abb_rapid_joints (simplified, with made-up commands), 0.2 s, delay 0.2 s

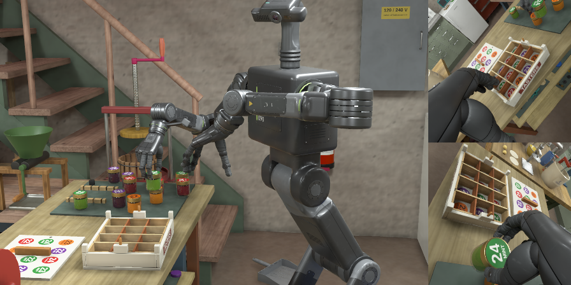R joints -3 53 5 127 65 -76 -9, 353 -295 170, 0 -1 -100, 79 61 0, 44, tips 15 16 125, 24 75 126, 6 75 125, -10 41 58, -21 41 52. L joints 109 65 -104 133 89 -51 15, 346 147 292, 0 0 -100, -57 82 0, 96, tips 15 12 123, 21 -106 124, 4 -106 125, -13 -107 122, -28 -104 102. Torso joints 374. Base. Camera 1011 1564 740, -42 -88 -23, -90 44 -2
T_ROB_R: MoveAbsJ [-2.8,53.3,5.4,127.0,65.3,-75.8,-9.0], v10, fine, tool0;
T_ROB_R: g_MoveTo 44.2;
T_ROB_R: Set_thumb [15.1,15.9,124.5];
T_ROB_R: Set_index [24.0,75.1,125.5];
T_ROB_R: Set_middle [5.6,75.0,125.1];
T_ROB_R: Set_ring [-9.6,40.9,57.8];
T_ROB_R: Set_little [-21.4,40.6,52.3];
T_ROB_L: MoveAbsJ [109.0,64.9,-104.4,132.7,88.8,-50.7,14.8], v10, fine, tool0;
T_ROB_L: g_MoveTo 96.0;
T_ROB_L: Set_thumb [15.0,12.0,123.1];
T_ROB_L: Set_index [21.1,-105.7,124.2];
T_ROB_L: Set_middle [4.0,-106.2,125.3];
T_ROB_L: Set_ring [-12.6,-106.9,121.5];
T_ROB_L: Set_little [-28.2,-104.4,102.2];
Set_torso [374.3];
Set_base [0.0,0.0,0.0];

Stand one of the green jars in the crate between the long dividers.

T_ROB_R: MoveAbsJ [22.2,35.9,-20.6,124.1,37.6,-88.4,17.3], v600, fine, tool0;
T_ROB_R: g_MoveTo 29.2;
T_ROB_R: Set_thumb [17.0,42.6,118.6];
T_ROB_R: Set_index [22.8,61.6,123.3];
T_ROB_R: Set_middle [6.3,62.6,121.9];
T_ROB_R: Set_ring [-10.4,42.6,55.8];
T_ROB_R: Set_little [-21.3,41.5,50.6];
T_ROB_L: MoveAbsJ [108.9,65.0,-104.4,132.7,88.8,-50.6,14.7], v10, fine, tool0;
Set_torso [375.2];
